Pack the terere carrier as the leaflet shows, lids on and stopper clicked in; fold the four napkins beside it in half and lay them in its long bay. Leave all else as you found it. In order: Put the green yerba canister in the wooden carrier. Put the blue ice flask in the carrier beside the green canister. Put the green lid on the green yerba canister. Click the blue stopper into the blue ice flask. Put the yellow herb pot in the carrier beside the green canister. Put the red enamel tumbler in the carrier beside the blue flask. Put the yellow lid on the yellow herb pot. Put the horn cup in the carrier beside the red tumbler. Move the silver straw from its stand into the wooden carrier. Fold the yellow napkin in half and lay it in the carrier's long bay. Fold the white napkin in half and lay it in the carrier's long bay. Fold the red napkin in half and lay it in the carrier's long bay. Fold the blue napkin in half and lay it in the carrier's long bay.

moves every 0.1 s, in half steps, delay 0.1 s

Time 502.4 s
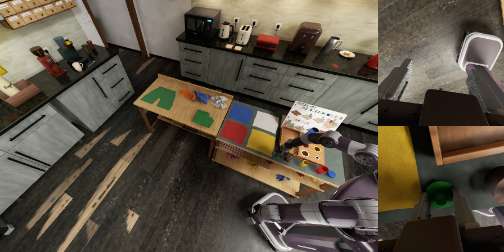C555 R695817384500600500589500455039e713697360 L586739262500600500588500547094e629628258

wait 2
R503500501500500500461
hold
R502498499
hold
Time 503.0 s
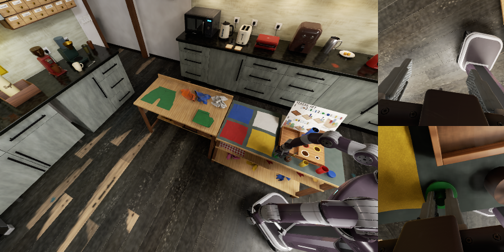C555 R695818384500600500589500455016e713697360 L586739262500600500588500547094e629628258

hold
hold
R503484501
R503468501
R503448501
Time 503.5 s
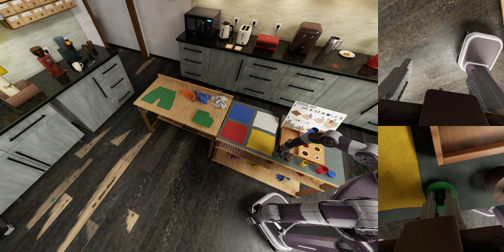C555 R695815384500600501589501455016e713696360 L586739262500600500588500547094e629628258

R503436501
R504430505
R507434508
R519442516
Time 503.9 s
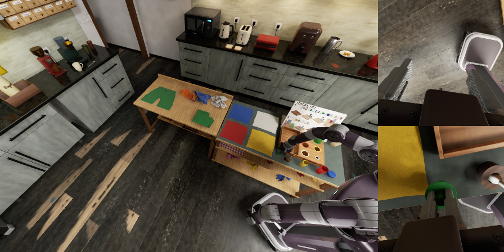C555 R695802385499600501589501455016e712683362 L586739262500600500588500547094e629628258

R533452524
R547462534
R559468542
R564472546
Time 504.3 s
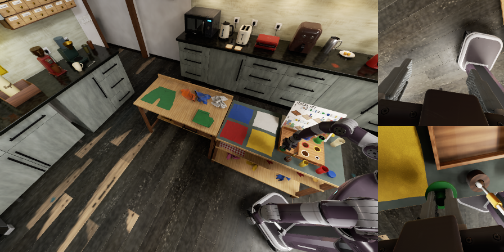C555 R703793391500600500589500455016e716673365 L586739262500600500588500547094e629628258

R563472547
R562474545
R562474545
R565476542
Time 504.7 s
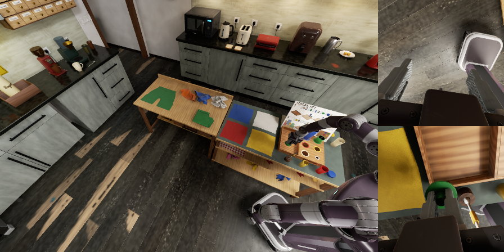C555 R716788401499600500589501455016e727669370 L586739262500600500588500547094e629628258

R568478534
R573484517
R576490503
R580496491
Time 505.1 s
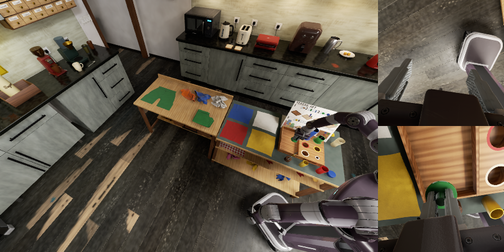C555 R730784407499600500589501455016e737666374 L586739262500600500588500547094e629628258

R580498487
R580498487
R582500486
R582498486
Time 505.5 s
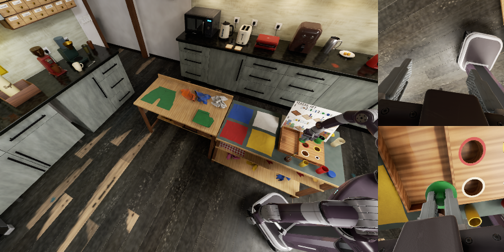C555 R747784405499600500589501455016e749663375 L586739262500600500588500547094e629628258

R582498484
R580498485
R580500485
R582500484
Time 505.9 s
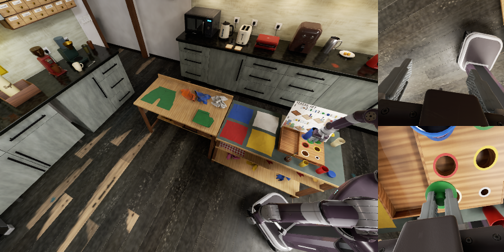C555 R764784402499600500589501455016e761662376 L586739262500600500588500547094e629628258

R582498484
R579498487
R576500493
R569502506
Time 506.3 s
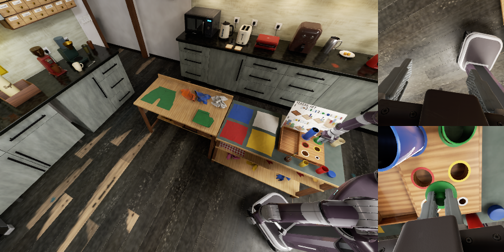C555 R781784399499600500589501455016e774662374 L586739262500600500588500547094e629628258

R557504521
R546506536501500497500
R540508545
R538508550
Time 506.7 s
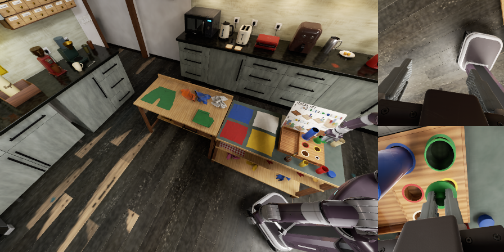C555 R792785405500600500589500455016e782666373 L586739262500600500588500547094e629628258

R535508549
R530506540
R521504528
R512500515
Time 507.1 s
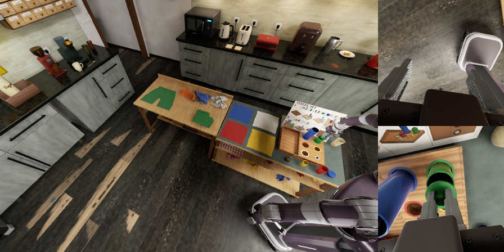C555 R799787414500600500589500455016e785675373 L586739262500600500588500547094e629628258

hold
hold
hold
hold
R499498498
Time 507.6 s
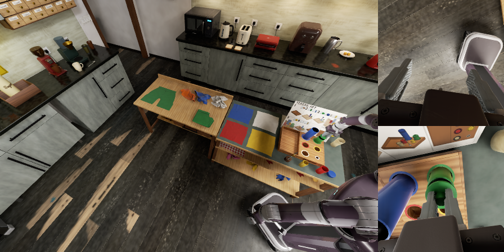C555 R800788416500600500589500455016e785677373 L586739262500600500588500547094e629628258

hold
R497498497
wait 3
R501502497
R501508497
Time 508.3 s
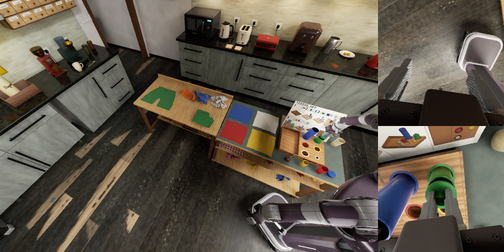C555 R800788415500600500589500455016e785677373 L586739262500600500588500547094e629628258

R501512497
R500514500
R499512498
R499510498
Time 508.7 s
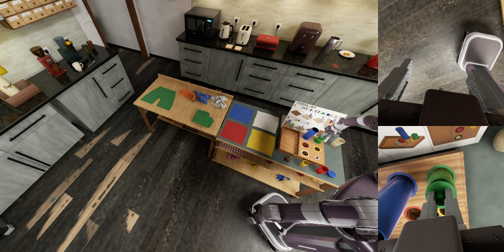C555 R800791415500600500589500455016e785680373 L586739262500600500588500547094e629628258

R502506499
R501506497
R499506498
R499508498
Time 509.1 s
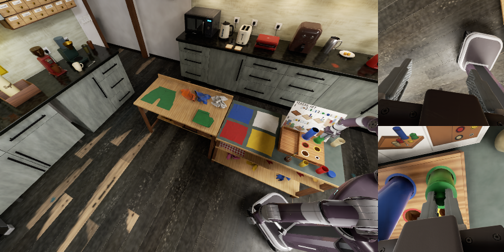C555 R800793415500600500589500455016e785682372 L586739262500600500588500547094e629628258

R500508500
R499510498
R499514498
hold
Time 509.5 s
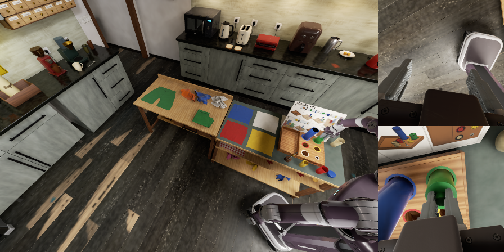C555 R800793415500600500589500455016e785684372 L586739261500600500588500547094e629628258

R501516497
hold
hold
R499510498
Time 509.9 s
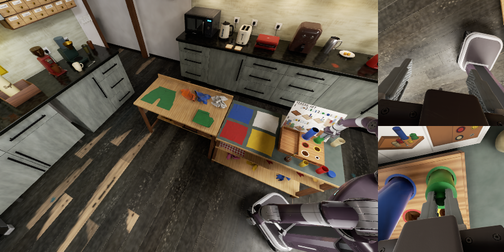C555 R800793415500600500589500455016e785684372 L586739261500600500588500547094e629628258

R499504498
R499498498
R501492497
hold
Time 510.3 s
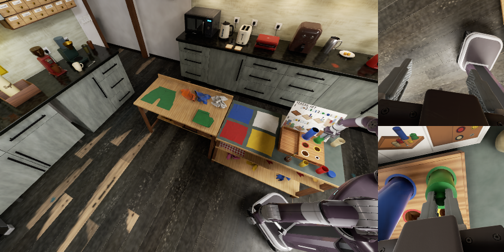C555 R800793415500600500589500455016e785683372 L586739262500600500588500547094e629628258

hold
hold
hold
R499494498
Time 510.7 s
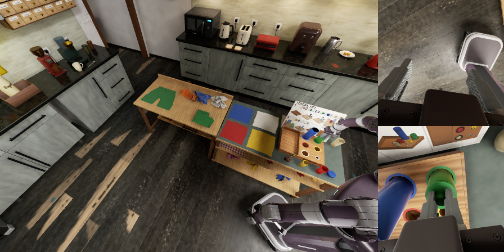C555 R800792415500600500589500455016e785682372 L586739262500600500588500547094e629628258

R499492498
R499492498
hold
R501502497
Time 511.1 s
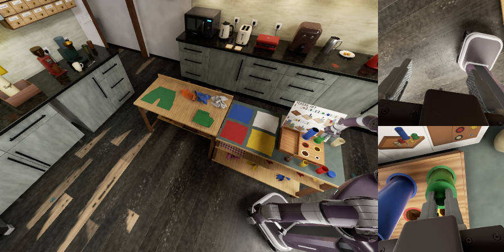C555 R800791415500600500589500455016e785681372 L586739262500600500588500547094e629628258

R501508497
R499510498
R499510498
R500510500
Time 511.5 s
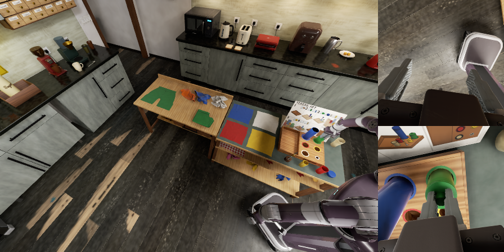C555 R800793415500600500589500455016e785683372 L586739262500600500588500547094e629628258

R499514498
R499518498
R501522497
R501524497
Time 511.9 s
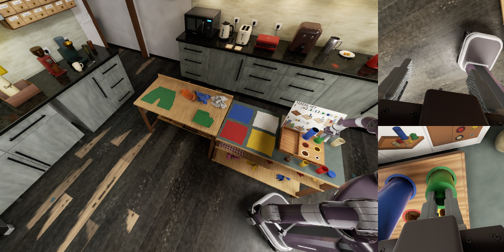C555 R800793415500600500589500455016e785684372 L586739261500600500588500547094e629628258

R499526498
hold
hold
R500518496
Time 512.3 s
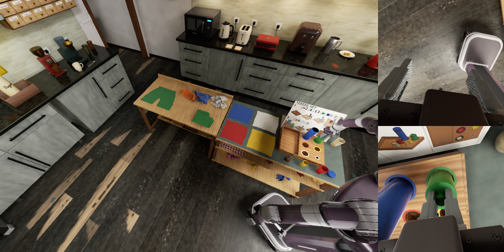C555 R800793416501600501589500455016e785685372 L586740261500600500588500547094e629628258

R500508496
R499500496
R499492498
hold
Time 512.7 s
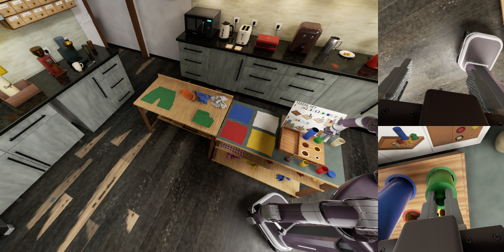C555 R800793415500600501589500455016e785683372 L586739262500600500588500547094e629628258

R501492497
hold
hold
R499504498
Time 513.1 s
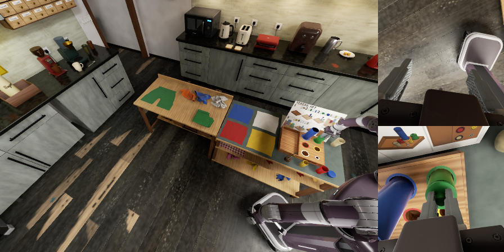C555 R800792415500600500589500455016e785682372 L586739262500600500588500547094e629628258

R499508498
R499506498
hold
hold
